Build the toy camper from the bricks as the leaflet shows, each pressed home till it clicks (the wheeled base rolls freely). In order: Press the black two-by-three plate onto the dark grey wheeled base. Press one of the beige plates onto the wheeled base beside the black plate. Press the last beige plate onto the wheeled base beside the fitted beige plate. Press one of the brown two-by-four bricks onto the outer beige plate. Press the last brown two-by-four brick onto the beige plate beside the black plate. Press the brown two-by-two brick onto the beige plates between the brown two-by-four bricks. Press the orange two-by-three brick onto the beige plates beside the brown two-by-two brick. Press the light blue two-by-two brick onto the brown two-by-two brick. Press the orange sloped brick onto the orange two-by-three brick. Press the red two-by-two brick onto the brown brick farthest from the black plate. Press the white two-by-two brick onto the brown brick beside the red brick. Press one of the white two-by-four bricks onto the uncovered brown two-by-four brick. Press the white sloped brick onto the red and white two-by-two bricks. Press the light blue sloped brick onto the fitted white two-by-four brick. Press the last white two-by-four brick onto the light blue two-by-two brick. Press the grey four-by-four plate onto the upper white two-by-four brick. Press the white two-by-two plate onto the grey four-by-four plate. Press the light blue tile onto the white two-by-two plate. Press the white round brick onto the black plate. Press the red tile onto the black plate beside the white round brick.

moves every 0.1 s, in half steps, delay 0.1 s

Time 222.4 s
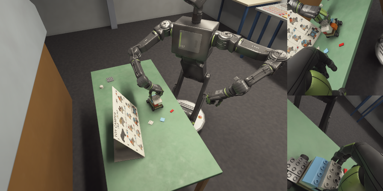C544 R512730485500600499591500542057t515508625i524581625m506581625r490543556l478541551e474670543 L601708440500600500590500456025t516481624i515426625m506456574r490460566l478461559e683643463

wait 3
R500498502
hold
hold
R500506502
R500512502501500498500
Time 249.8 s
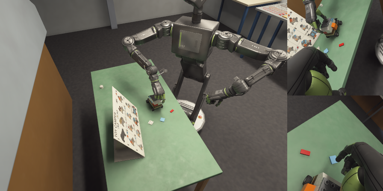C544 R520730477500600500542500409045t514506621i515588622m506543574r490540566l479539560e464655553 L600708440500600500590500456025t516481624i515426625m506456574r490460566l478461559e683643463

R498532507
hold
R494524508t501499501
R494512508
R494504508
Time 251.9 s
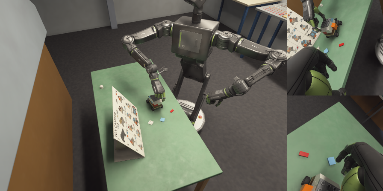C544 R520724477500600501541500409038t515509618i515581615m506543574r490540566l479539560e463651554 L600708440500600500590500456025t516481624i515426625m506456574r490460566l478461559e683643463

R475468467500530500500t501507496i501500501
R459490442500550500500t500508497i501495500m500500498r500500498l500500498
R446512423500566500500t500501496i500499497m500500501r500500501l500499500
R440524416498572500500t500499495i500500495m500500501r500500501l500500501e530534447
R441534420498570500500t500497497i500501498l500500501e537536442
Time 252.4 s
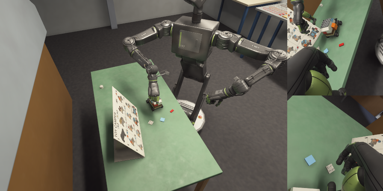C544 R509724460500600501495501400026t516519607i516575608m506543574r490540566l479539560e467655546 L600708440500600500590500456025t516481624i515426625m506456574r490460566l478461559e683643463

R447540426498566500500t500500499e543536440
R460548444496550501500
R472554462497534503500
R480566478499524502500
R486570487499514502500
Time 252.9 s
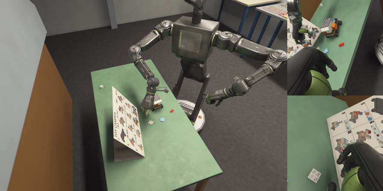C544 R498740445500600501453501412025t516519606i516575608m506543574r490540566l479539560e478666534 L601708440500600500590500456025t516481624i515426625m506456574r490460566l478461559e683643463

R495566495498506500500
R498554500
R499530502
hold
hold
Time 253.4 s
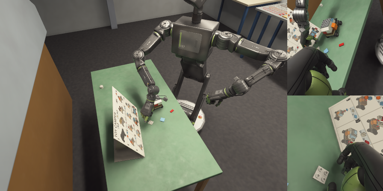C544 R498750445500600500451500413025t516519606i516575608m506543574r490540566l479539560e482672533 L600708440500600500590500456025t516481624i515426625m506456574r490460566l478461559e683643463

hold
R512520497e517506486
R521540493
R519544495
R510536498500500502500
R502520501
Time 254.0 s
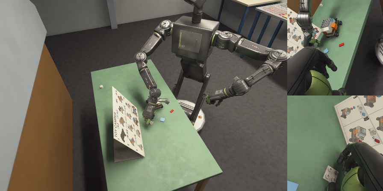C544 R501758443500600500451500413025t516519606i516575608m506543574r490540566l479539560e488677530 L601708440500600500590500456025t516481624i515426625m506456574r490460566l478461559e683643463

hold
hold
hold
Rt501504500i501495500
hold
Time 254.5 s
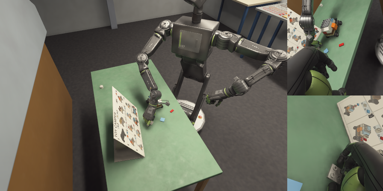C544 R502759443499600500452500413024t516520606i517574608m506543574r490540566l479539560e488677530 L600708440500600500590500456025t516481624i515426625m506456574r490460566l478461559e683643463

Ri500495500
Rt500502500i500495500
Ri500495500
Rt500503500i500495500
Rt501504500i501495500
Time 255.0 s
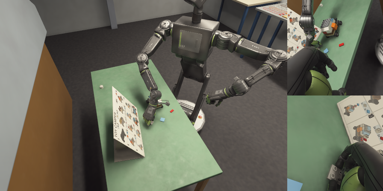C544 R502759443499600500452500413016t517524607i517566608m506543574r490540566l479539560e488677530 L600708440500600500590500456025t516481624i515426625m506456574r490460566l478461559e683643463

Rt500501499i500498499
Rt500504498i501495497m500500498r500500498l500500498
Rt500507497i501493496m500500497r500500497l501500497
Rt500507497i501492496m500500497r500500497
R500494502m500500497r500500497l501501497
R500488502i502491496m500500497r500500497
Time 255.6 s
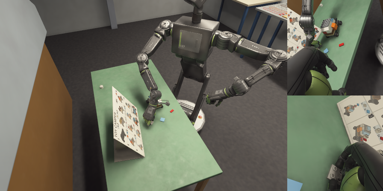C544 R502759443499600500452500413015t517525607i517567608m506543571r490540563l479539557e488677530 L600708440500600500590500456025t516481624i515426625m506456574r490460566l478461559e683643463

R499466502m500500497r500500497l500500498
R499442504500498500500m500500497r500500497l500500498
R501420512500494498500e462456511
R506410523500486498500m500500497r500501497l500501498e451446520
R510416541500476498500
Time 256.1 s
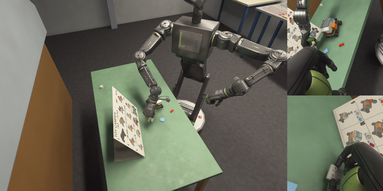C544 R502745444500600500455500411015t517525607i518567608m506544567r490540559l479540553e480668533 L600708440500600500590500456025t516481624i515426625m506456574r490460566l478461559e683643463

R514428558501466498500m500500497l500501498
R517442576501452498500m500501498r500501499
R522456591501442496500
R525468603501434496500e450450580
R527474609501430496500r499501499l500501499e459446576
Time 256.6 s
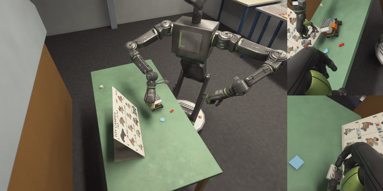C544 R507728466502600500501500400016t517525607i518567608m506544563r490542557l478541551e465656552 L600708440500600500590500456025t516481624i515426625m506456574r490460566l478461559e683643463

R525482603501434496500e469450567
R523492587503442495500
R516512556503464495500
R506528523501484498500
R502526508
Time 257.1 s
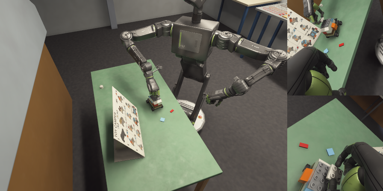C544 R512728484504600502541500409016t517525607i518567608m506545563r490543556l478542550e460649563 L600708440500600500590500456025t516481624i515426625m506456574r490460566l478461559e683643463

hold
hold
hold
R499502504497502505500
R497506505492506510500
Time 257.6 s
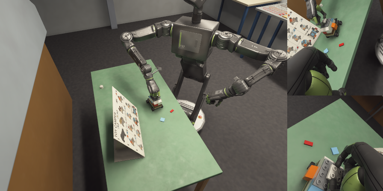C544 R512730484504600502542500409016t517525607i518567608m506545563r490543556l478542550e460651563 L600708440500600500590500456025t516481624i515426625m506456574r490460566l478461559e683643463

R499508504494504508500
R500506502
R500504502
R500504502
hold
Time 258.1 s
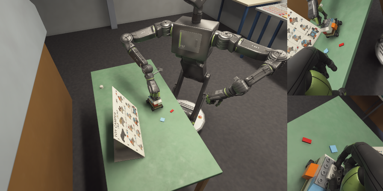C544 R512732485500600499540499408016t517525607i518567608m506545563r490543556l478542550e461653564 L600708440500600500590500456025t516481624i515426625m506456574r490460566l478461559e683643463

hold
hold
hold
hold
R500508502502500501500t501510496i502487494l500500501
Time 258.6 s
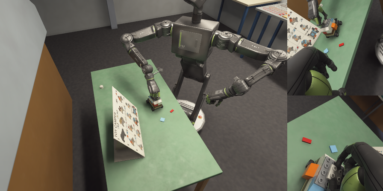C544 R512732485500600499540499408016t517525607i518567608m506545563r490543556l478542550e461653564 L600708440500600500590500456025t516481624i515426625m506456574r490460566l478461559e683643463

R500514502t501512495i502485493
R499518504505500503500t501513495
R497520505l501500500
R498520507504502501500
R496518507
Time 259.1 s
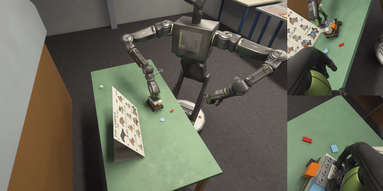C544 R512733484498600500541501409016t517525607i517567607m506545563r490543556l478542551e461654562 L601708440500600500590500456025t516481624i515426625m506456574r490460566l478461559e683643463

R496510509502500500500
R496504509500500500500
R498502507
hold
hold
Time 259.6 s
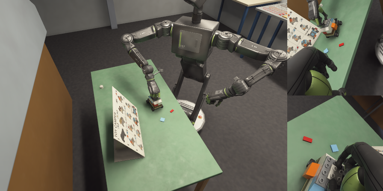C544 R512733484498600500540501408016t517525607i517567608m506545563r490543556l478542551e461654562 L600708440500600500590500456025t516481624i515426625m506456574r490460566l478461559e683643463

hold
Rt500507497i501492497
R499500504t500500499i500499500
Rt500498500i500502500
R499496502t500495500i500505500
R499478502t499490501i499512500m500499503r500499502l500499501
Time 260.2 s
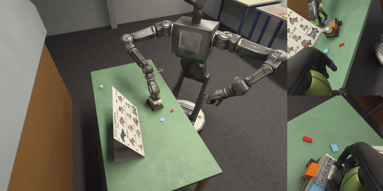C544 R512733485498600500540501408017t517523607i517567607m506545563r490543556l478542551e461654563 L600708440500600500590500456025t516481624i515426625m506456574r490460566l478461559e683643463

R500460502t497487508i497518509m500500506r501497503l501498505
R504458493t498491507i498512508m500499507r500498506l500499503e498474492
R510468481500498498500i499505505m500500506r500499504l501498503e503476477
R516484465t499498502m500500505l501498503
R519496458500498498500t500499501r500500502
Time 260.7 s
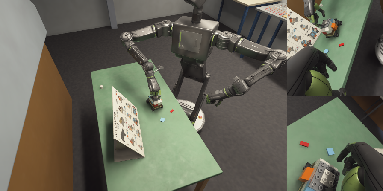C544 R513725481499600500541501409039t514510614i515585616m506543571r490540562l479540555e461649559 L600708440500600500590500456025t516481624i515426625m506456574r490460566l478461559e683643463

R512498472500498498500m500500502r500500502
R504498493t501500500r500500502l500500502
Rr500500502
Rr500500502
Rl500501501
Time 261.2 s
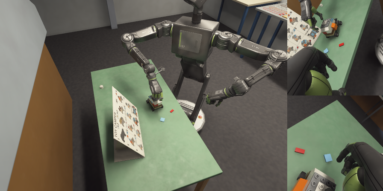C544 R516725476500600500542500409040t515509615i515584616m506544574r490540565l479539559e462649555 L600708440500600500590500456025t516481624i515426625m506456574r490460566l478461559e683643463

hold
R500506502
R500518502
R500526502
R499524502
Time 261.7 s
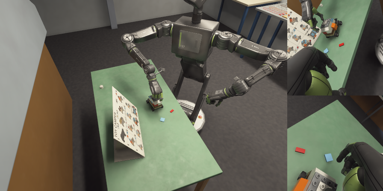C544 R516729476500600500542500409040t515509615i515584616m506544574r490540566l478539560e463651555 L601708440500600500590500456025t516481624i515426625m506456574r490460566l478461559e683643463

R499520502
R499516502
R499516504
hold
R497510505t501498502
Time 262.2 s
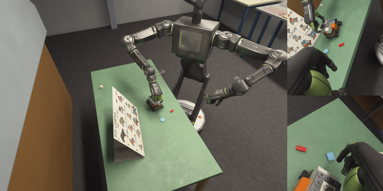C544 R516731476500600501542501409038t514511614i515584616m506544574r490540566l478539560e463652554 L601708440500600500590500456025t516481624i515426625m506456574r490460566l478461559e683643463

R498504507
R498500507t501498502
R497498505
R499496504t501499501
R499494504
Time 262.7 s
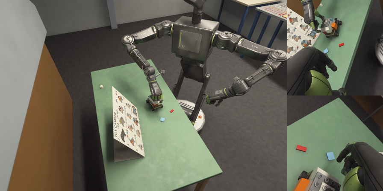C544 R516730476500600501542501409041t515508616i515584616m506544574r490540566l478539560e463652554 L600708440500600500590500456025t516481624i515426625m506456574r490460566l478461559e683643463

R500492502
R500490502t500501499
R500488502
R499482502
R499482504
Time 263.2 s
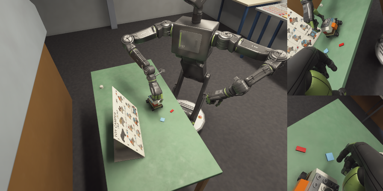C544 R516728476500600500542500409040t515509615i515584616m506544574r490540566l478539560e463651555 L600708440500600500590500456025t516481624i515426625m506456574r490460566l478461559e683643463

R501488504
hold
hold
hold
R500476498500502500500t500505493i501495493
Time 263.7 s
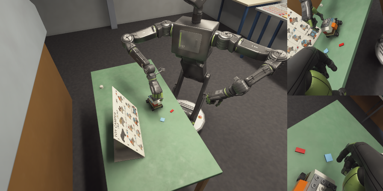C544 R516726476500600501541501409039t515509615i515584616m506544574r490540566l478539560e462650555 L600708440500600500590500456025t516481624i515426625m506456574r490460566l478461559e683643463

R502462491500510500500
R506488468500530500500t501505493i501496493
R512530441500552500500t501504497i501496498e529546443
R514562424500568500500t500502499i500499500
R516576416498574500500t500506499i500494499m500500498r500501499l501500499
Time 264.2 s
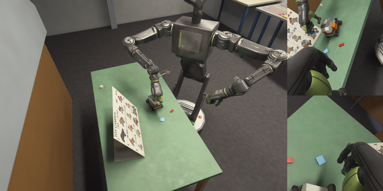C544 R518729464500600501507501400029t516517607i516577608m506544574r490540566l478539560e468657545 L600708440500600500590500456025t516481624i515426625m506456574r490460566l478461559e683643463

R516580422496570501500t500502499i500498499m500500501r500501500l501500500
R515578437496558501500t501506499i501494498m500500498r500500499l500500498
R509570463498536500500t500499500i500501500m500500501r500500501l500500501e560552461
R503556487499516502500e536532481
R498532499e517518494
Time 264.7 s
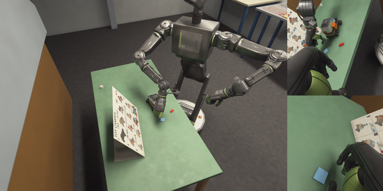C544 R521749450500600501465501406024t516520606i517574607m506543574r490540566l479539560e485675532 L601708440500600500590500456025t516481624i515426625m506456574r490460566l478461559e683643463

R499510502498502500500e508506498
Re502500500
hold
R502502501
R508516500
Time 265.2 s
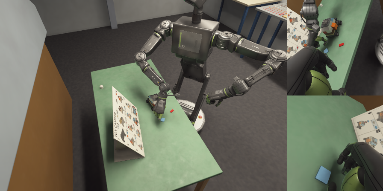C544 R521751450500600500464500407025t516519606i516575607m506544574r490540566l479539560e486676531 L600708440500600500590500456025t516481624i515426625m506456574r490460566l478461559e683643463

R514536499
R512542499
R506534501
R500518502
hold
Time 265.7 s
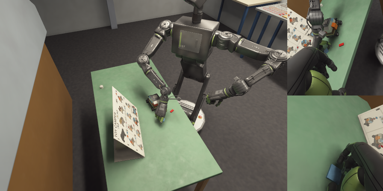C544 R524759449500600500464500407025t516519606i516575607m506544574r490540566l479539560e491681531 L601708440500600500590500456025t516481624i515426625m506456574r490460566l478461559e683643463

R499498502
hold
Rt501505500i501495500
hold
Ri500495500
Ri500496501
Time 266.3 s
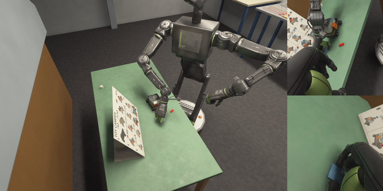C544 R524759449500600500464500407018t517523606i517570607m506544574r490540566l479539560e490681531 L601708440500600500590500456025t516481624i515426625m506456574r490460566l478461559e683643463

Ri500496501
Rt500502500i500495500
Rt501504500i501495500
Rt500501499i500498499l500500499
Rt500504498i501495497m500500498r500500498l500500498
Rt500507497i501493496m500500497r500500497l500500497
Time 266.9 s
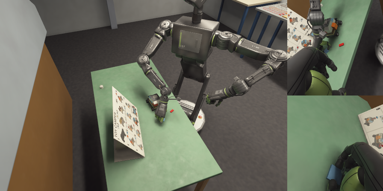C544 R523759449500600500464500407016t517524607i517566608m506544574r490540566l479539559e490681531 L601708440500600500590500456025t516481624i515426625m506456574r490460566l478461559e683643463

Rt500508497i501492496m500500497r500500497
R500494502m500500497r500500497l501501497
R500486502m500500497r500500497
R499462502t500507497m500500497r500500497l501501498
R498436507500498500500m500500497r500500497l500500498e475466498
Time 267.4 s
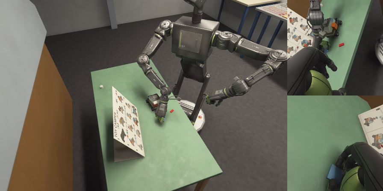C544 R523756449500600500464500407015t517525607i517567608m506544569r490540561l479541555e489679531 L600708440500600500590500456025t516481624i515426625m506456574r490460566l478461559e683643463

R496412517500490500500e458450506
R491402531500482498500m500500497r500501497l500500498e446444522
R485408549500470498500e434440543
R478422569501458498500m500500497l500501498e427436563
R471438592501444496500e422432587
